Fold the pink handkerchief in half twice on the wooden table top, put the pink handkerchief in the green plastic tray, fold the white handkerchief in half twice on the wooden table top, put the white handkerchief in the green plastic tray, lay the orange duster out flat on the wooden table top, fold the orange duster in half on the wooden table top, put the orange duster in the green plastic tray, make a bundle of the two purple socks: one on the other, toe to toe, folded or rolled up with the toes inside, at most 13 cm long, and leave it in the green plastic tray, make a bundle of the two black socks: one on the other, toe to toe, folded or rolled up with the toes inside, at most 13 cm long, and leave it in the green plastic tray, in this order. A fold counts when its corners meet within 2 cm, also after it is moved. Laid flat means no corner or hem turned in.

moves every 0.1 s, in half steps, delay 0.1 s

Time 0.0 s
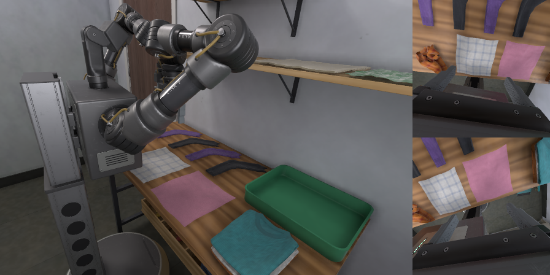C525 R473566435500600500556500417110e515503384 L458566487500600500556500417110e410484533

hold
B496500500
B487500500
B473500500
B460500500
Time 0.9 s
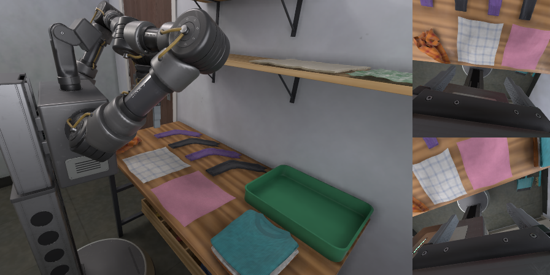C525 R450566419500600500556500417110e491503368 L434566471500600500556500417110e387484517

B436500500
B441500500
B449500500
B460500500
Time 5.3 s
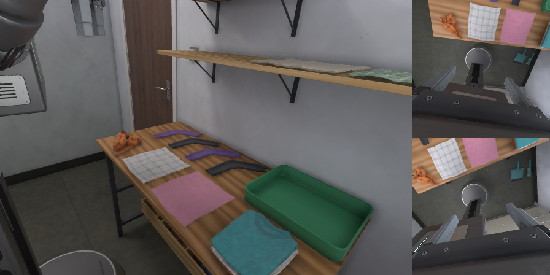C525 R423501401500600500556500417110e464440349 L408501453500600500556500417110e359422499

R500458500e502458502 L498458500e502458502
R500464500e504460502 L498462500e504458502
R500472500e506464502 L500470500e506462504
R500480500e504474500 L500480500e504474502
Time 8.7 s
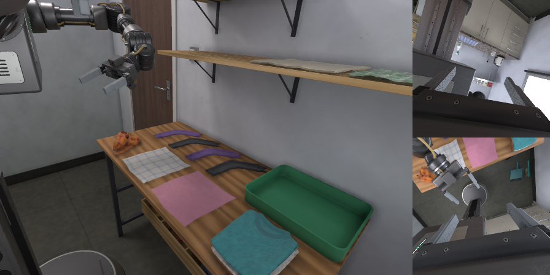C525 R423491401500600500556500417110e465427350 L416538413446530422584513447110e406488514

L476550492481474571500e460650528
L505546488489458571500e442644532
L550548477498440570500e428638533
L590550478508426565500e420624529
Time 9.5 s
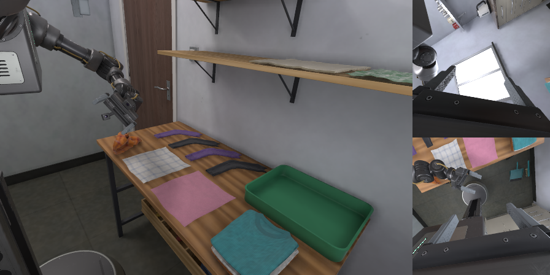C525 R423492401500600500556500417110e464428350 L432561408509494401560580501110e383541523

L568616589516426567500e404576504
L558608590512426565500e412572492
L555580576506428559500e430568473
L561544554497430548500e451564451
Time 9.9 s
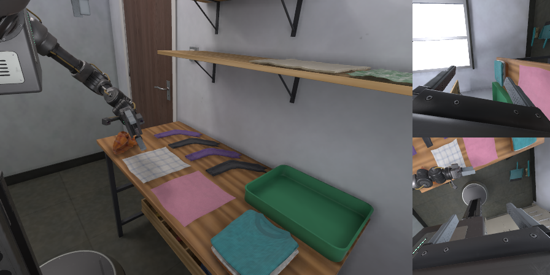C525 R423492401500600500556500417110e464428350 L446583424554519418509596528110e364557524

L568510534487430541500e471560428
L566490528479432539500e481556415
L558484532475432539500e488554407
L541490541471432538500e486548407
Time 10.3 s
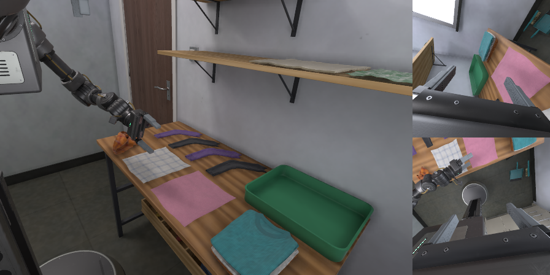C525 R423492401500600500556500417110e464428350 L459588433578535447467593513110e357570511

L525500548469432542500e486542407
L507512553469436544500e484534409
L491522554473440544500e485526415
L477532553479446545500e487520425
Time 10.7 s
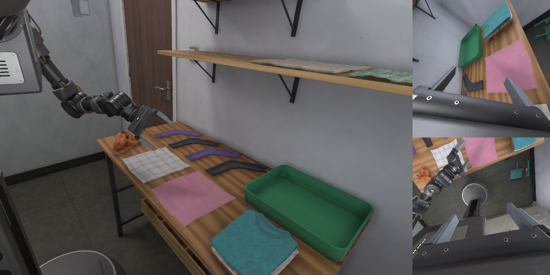C525 R423492401500600500556500417110e464428350 L464589442583551476444578473110e353578493

L468538554487454543500e494512443
L462540556495464542500
L458536557503474540500
L458532557510484539500
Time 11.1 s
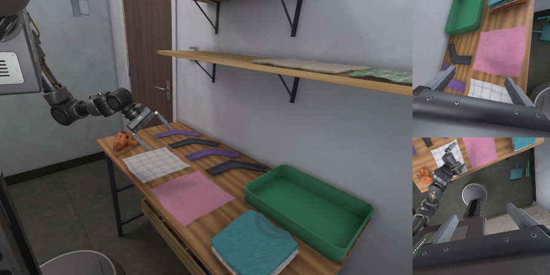C525 R423492401500600500556500417110e464428350 L457597452568573494437555445110e350582481

L459528553514490537500
L459522549516494535500
L461516544514498533500e515494511
L464512538512500529500e513494509
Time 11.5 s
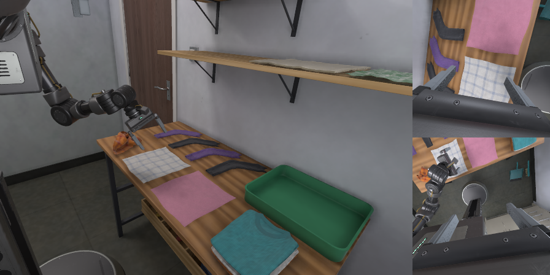C525 R423492401500600500556500417110e464428350 L448603463547588506429542443110e352581480

L466510532510500527500e511494509
L470506528509500523500e511496509
L475504522505500518500e510496507
L479502517503500514500
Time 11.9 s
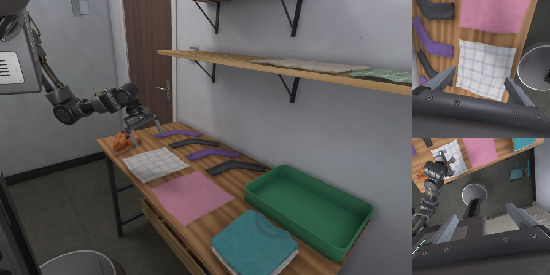C525 R423492401500600500556500417110e464428350 L441606470529595513422531446110e354580482

L483502513503500512500
R500500500 L490502507503500508500
L496500504
hold
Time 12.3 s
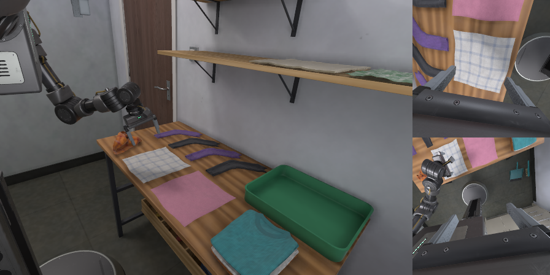C525 R423492401500600500556500417110e464428350 L438606472522596514420526446110e355580482

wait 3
R500500502
R500502504
R497506508502498502500
R497508512502496504500e513512515
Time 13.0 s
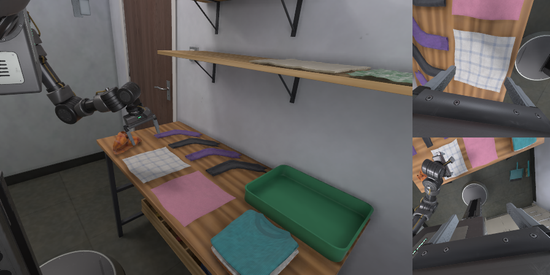C525 R423492401500600500556500417110e464428350 L438606473522596515420526446110e355580482

R497510516502496504500e519518523
R497514520502496506500e520520527
R494516524504494506500e522524529
R492518526505494508500e526528532
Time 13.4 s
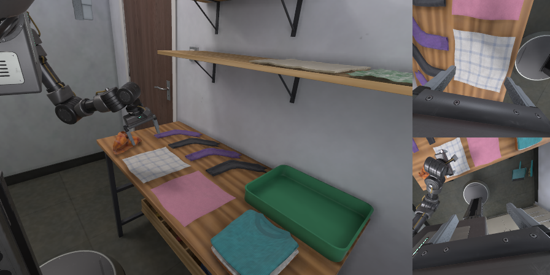C525 R423494404497600501558503419110e468431354 L438606472522596515420526446110e355580482

R490520527505494508500e530534536 L498500500
R488522531505492510500e532540540
R486526535507492512500e533548544
R481526539509492515500e535556546
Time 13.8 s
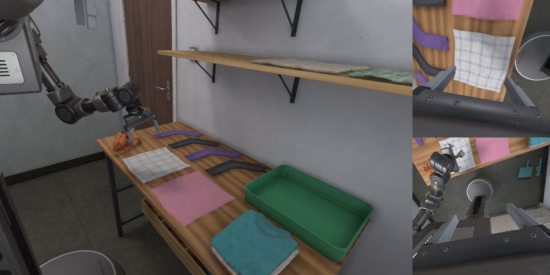C525 R421498409491599504562509422110e473437361 L438606472522596515420526446110e355580482

R479528539509492517500e535562548
R475528541511492519500e533570550
R473528542511494521500e533578550
R469528544513496523500e529586550
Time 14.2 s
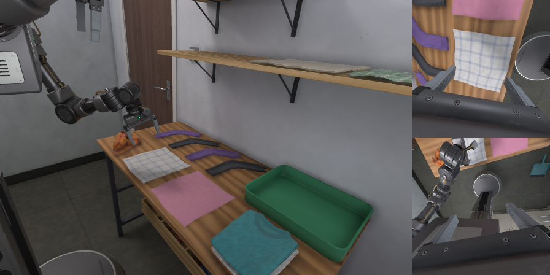C525 R417503418479597510565521427110e480449372 L438606473522596515420526446110e355580482

R465526544512496527500e525594550
R461524546514496529500e523602546
R459522545516498531500e517612545
R457518545516502533500e509618545 L500500500
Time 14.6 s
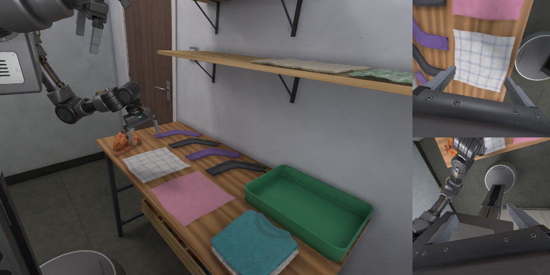C525 R410509427462591517561539431110e485468382 L438606473522596515420526446110e355580482

R457514545516504535500e503626542
R457512547516508537500e494632538
R459508547516510539500e486632531
R467502548513516543500e479638519
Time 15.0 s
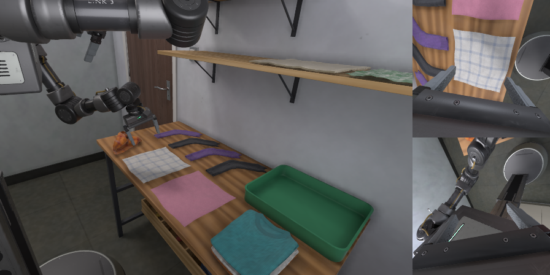C525 R401512436442577527548559435110e486493390 L438606473522596515420526446110e355580482

R483494553507528551500e472642502
R518490565494550562500e472638470
R567492580475572575500e474630434
R625508586458592590500e474620398
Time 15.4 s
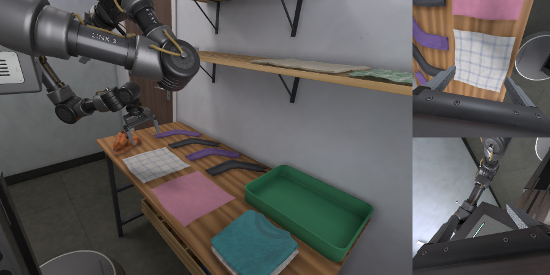C525 R398511447426552543510572432110e481521391 L438606473522596515420526446110e355580482

R675538581446606599500e470608374
R706578563444610599500e463596363
R714616546450610589500e452584373
R688642532462604566500e446574398
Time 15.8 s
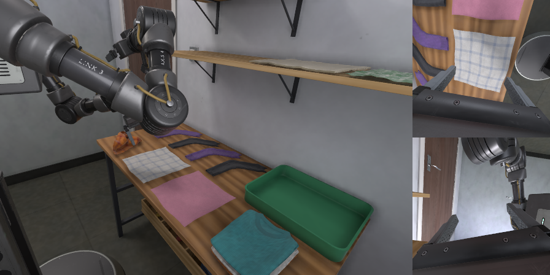C525 R429518464443528578427526437110e475543369 L438606473522596515420526446110e355580482

R645646525472592536500e446566432
R593630518479574511500e448556467
R559616512480560497500e451550487
R538606504479552489500e454544497
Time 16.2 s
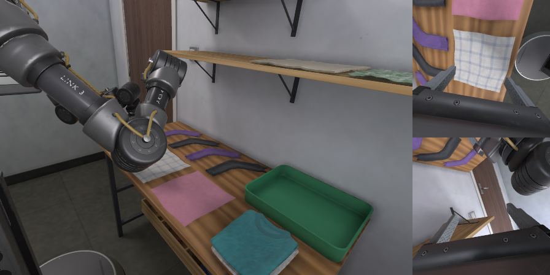C525 R460546469489535593401489492110e464556354 L438606472522596515420526446110e355580482

R524600494475546486500e456540503
R517594483473542488500e454538505
R514584473474542492500e452538505
R516572467478548503500
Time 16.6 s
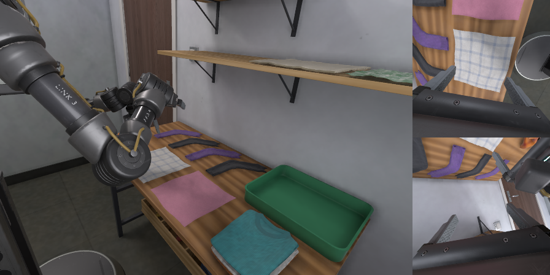C525 R466569467525551582404499529110e452567353 L438606473522596515420526446110e355580482

R528554464487562517500
R545536459500580534500e432544522
R555530447513594549500e420548527
R554532435520600557500e418544529
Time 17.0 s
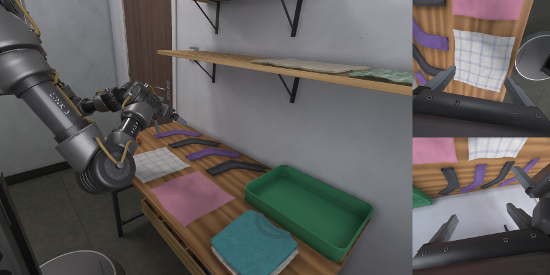C525 R472579461546561565423491563110e444573355 L438606473522596515420526446110e355580482

R545536427524602562500e428534525
R529544424522596560500e438524522
R511550425519588555500e449518517
R497552428515582551500e453514515
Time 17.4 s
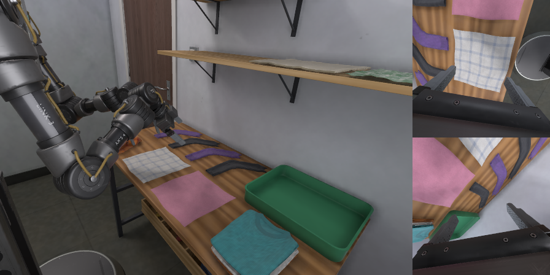C525 R480587446553576539490460591110e426581361 L438606473522596515420526446110e355580482

R484552433513574549500e455512513
R476550440509566545500e459510511
R471544450507556541500e463508510
R471536458506548534500e469506510
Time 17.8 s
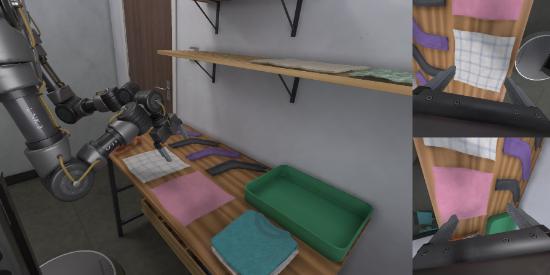C525 R478598432539590522549460577110e416584364 L438606473522596515420526446110e355580482

R472530466504538528500
R475524476501528520500
R483516483501520514500
R489510491499512510500
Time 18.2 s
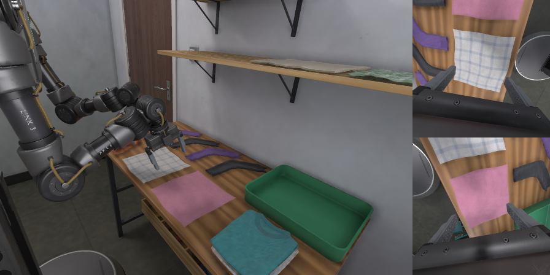C525 R472605425525596516576471558110e410585366 L438606473522596515420526446110e355580482

R496502498500504504500
hold
hold
hold
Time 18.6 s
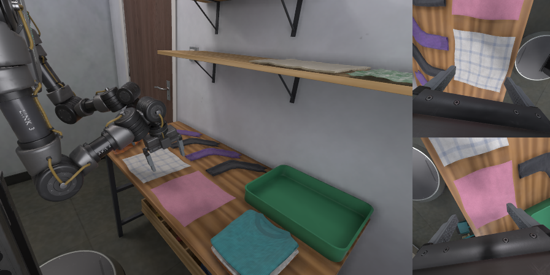C525 R471606424521597514580474554110e409585366 L438606473522596515420526446110e355580482

hold
B500500495
B500500485
B500500473
R500500496 B500500463
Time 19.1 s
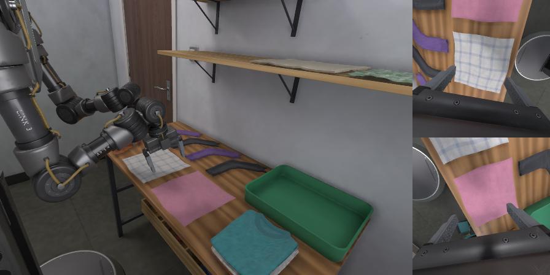C525 R471606420522597513582474551110e407585364 L440606469522596514418526449110e358580482

L502500496 B500500453
R500500496 B500500444
B500500437
B500500431
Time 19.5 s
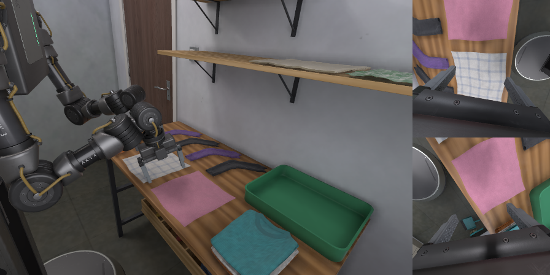C525 R472606402523597511588474540110e402585357 L448606456524596511412526460110e366580480

B500500424
R498500498 B500500419
B500500418
B500500416
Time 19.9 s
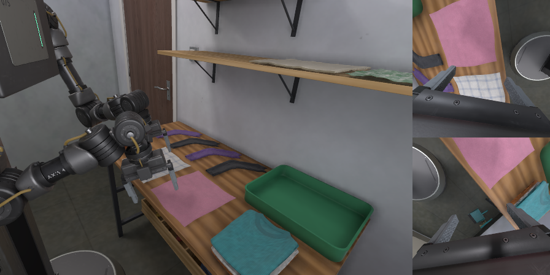C525 R468606374525597505595474520110e390585346 L456606432526596505405526481110e381580474

B500500416
B500500419
B500500421
B500500426
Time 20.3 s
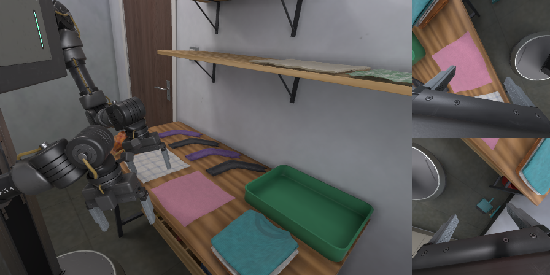C525 R456606346526597499597474497110e374585337 L459606405526597499404526504110e396580463

B500500432
B500500440
R502500502 B500500447
B500500457
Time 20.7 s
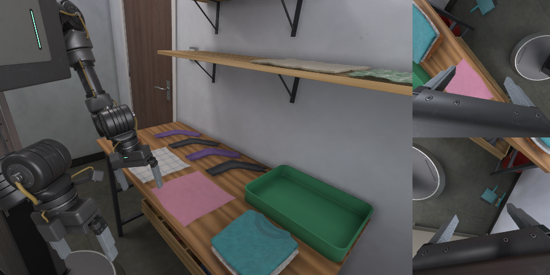C525 R443606325525597494594474478110e360585332 L456606383526596494406526522110e406580451

B500500467
L500500502 B500500477
R502498502 B500500488
L500500504 B504500497
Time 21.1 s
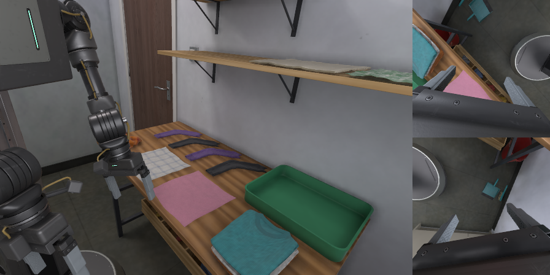C525 R435606317525597492592474470110e352585331 L454606373525596492408526530110e411580445

B513500501
B526500501
R506504498 B540500501
B551500500
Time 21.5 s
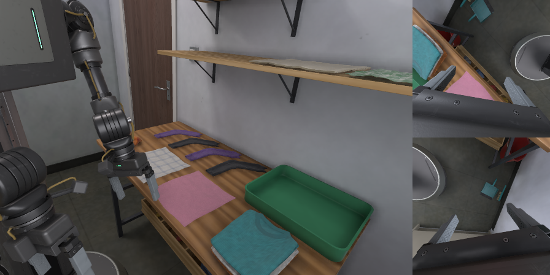C525 R441605315525596492592474470110e357585329 L459606371526596492409527530110e416580443

B559500500
B564500500
B566500501
B565500500
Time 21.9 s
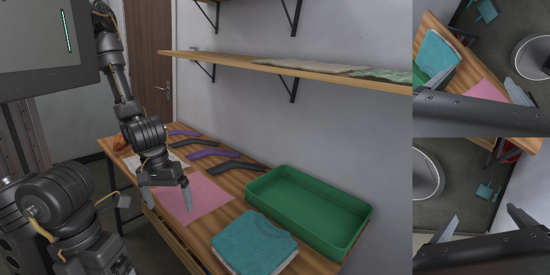C525 R466606307525597492592474470110e379585322 L484606363525596492408526530110e438580436

B562500500
B555500500
L498498500 B546500501
B535500500
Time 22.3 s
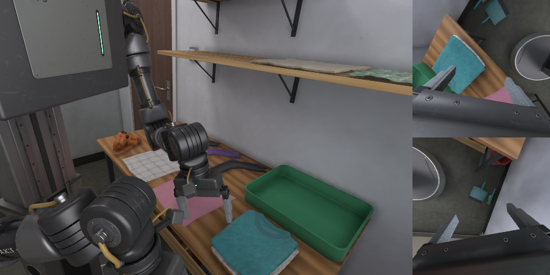C525 R490607299524597492592475470110e403585314 L508607355525597492408526530110e462580428

B522500500
B509500501
B501500506
B499500514
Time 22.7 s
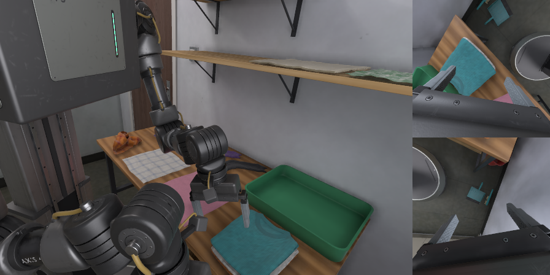C525 R498606297524597492592475470110e414585311 L516607353525597492408526530110e472580424

B499500524
R504500502 L504502502 B500500534
R506502502 L506502502500498502500 B500500544
B500500552
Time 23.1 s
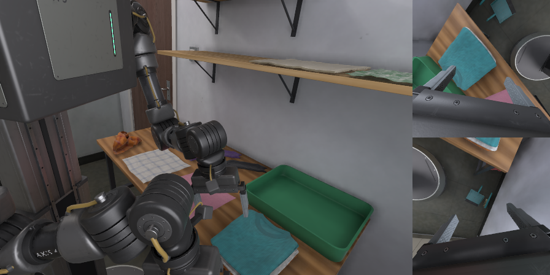C525 R504606305525597494594474477110e418585311 L517606362526596494406526523110e469580429

B500500559
R498498502 L496498502 B500500565
B500500573
R502500502 B500500578
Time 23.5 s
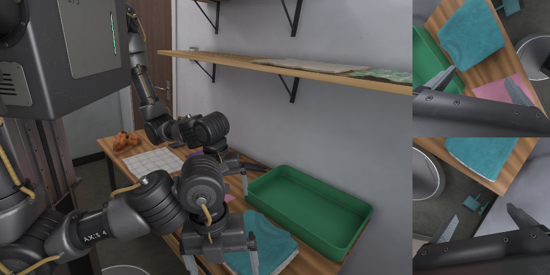C525 R516606323526597498596474494110e430585314 L520606382526597498404526505110e462580438

L502500502 B500500581
L500500502 B500500582
B500500585
B500500585
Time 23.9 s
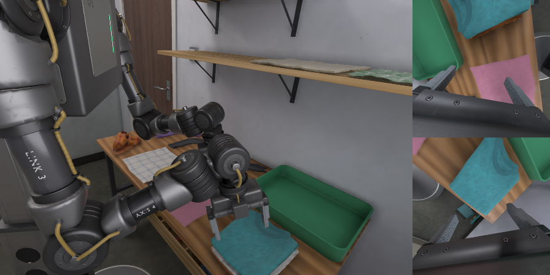C525 R528606351525597504595474517110e446585322 L518606409525597504405526483110e448580450

B500500584
B500500582
B500500580
B500500574
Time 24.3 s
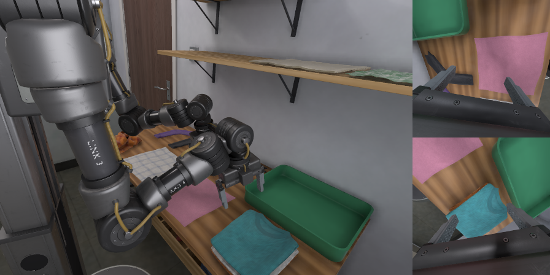C525 R533606382524597510588474539110e461585334 L509606435523597510412526460110e431580458

B500500569
B500500562
R500500498 B500500556
B500500547
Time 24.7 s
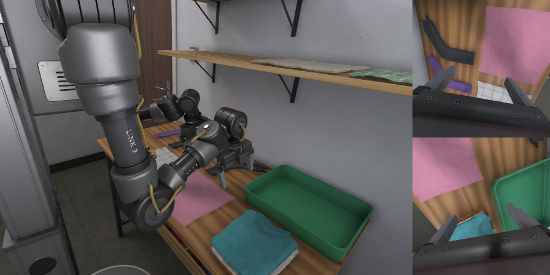C525 R531606407521597515579474556110e470585346 L497606455521597515421526444110e416580462

R500500498 B500500538
B500500529
R500500498 L502500498 B500500519
B500500510
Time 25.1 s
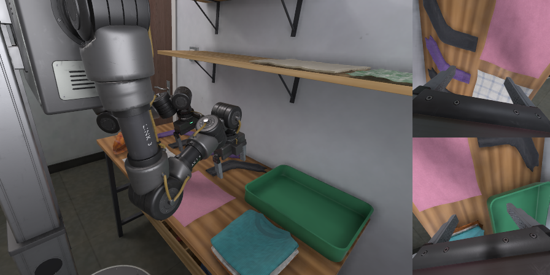C525 R529606420520597517573474564110e474585354 L490606464519597517428526436110e407580463

R502500496
hold
L500500498
hold
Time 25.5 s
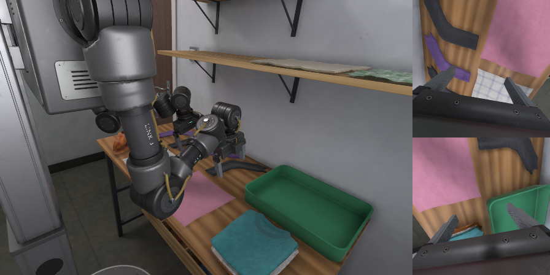C525 R529606420519597517572474564110e475585355 L489606465519597517428526435110e406580463

hold
hold
R500500502 L498500502 B500500499
R498500506500498500500 L496500504500498500500 B500500497
R497500510 L494500506 B500500493
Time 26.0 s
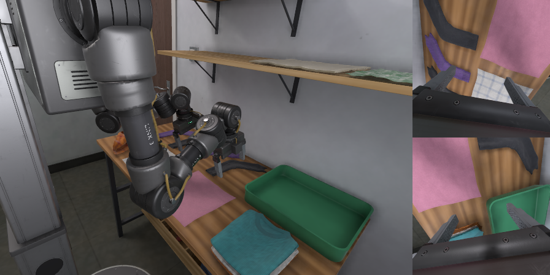C525 R529606421519597517572474564110e475585355 L489606464519597517428526435110e406580463

R497500512500498500500 L494500508500498500500 B500500489
R497500512500498500500 L491500509500498500500 B500500485
R495500516500496500500 L489500511500496500500 B500500483
R493500520500494500500 L487500513500494500500 B500500481
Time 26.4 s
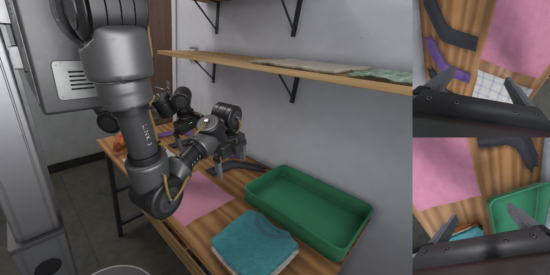C525 R529606419520597517573474563110e474585354 L490606463520597517427526437110e407580463

R492500526500494500500 L483500517500494500500 B500500479
R492500530500494500500 L481500521500494500500 B500500478
R492498534500492500500 L481500523500492500500 B500500477
R490500535500492500500 L478500525500492500500 B500500477
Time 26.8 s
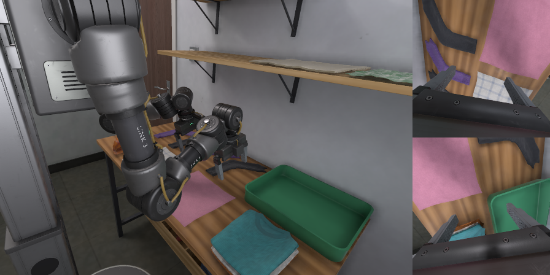C525 R529606417520597516574474562110e473585353 L492606462520597516426526438110e409581465

R492500536500492500500 L476500525500492500500 B500500477
R490500537502490500500 L476500525500492500500 B500500478
R490498537502490500500 L476500527500490500500 B500500479
R490500537500492500500 L476500527500490500500 B500500481
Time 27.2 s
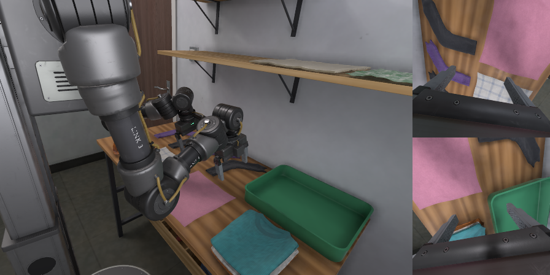C525 R530606416520597517574474562110e472584353 L492606461520597516426526438110e410582467

R492500536500492500500 L479500523500492500500 B500500484
R492500532500492500500 L481500521500494500500 B500500487
R492498528500494500500 L483500521500494500500 B500500491
R492500524500494500500 L485500517500494500500 B500500494
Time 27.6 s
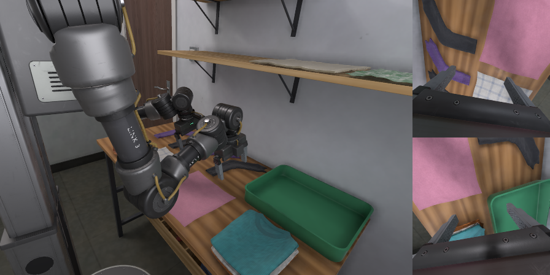C525 R529606417520597517574474563110e471584354 L491606462520597516426526437110e410582469

R495500520 L489500513
R497500514500496500500 L491500509500496500500
R497498510 L494500508
R498500506 L496500504
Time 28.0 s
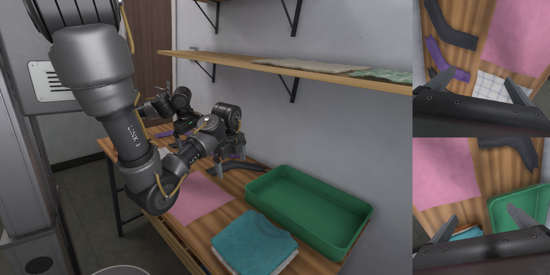C525 R529606420519597517572474564110e472583355 L490606464520597517428526436110e409582470

R498500504 L498500502
hold
hold
R500500500
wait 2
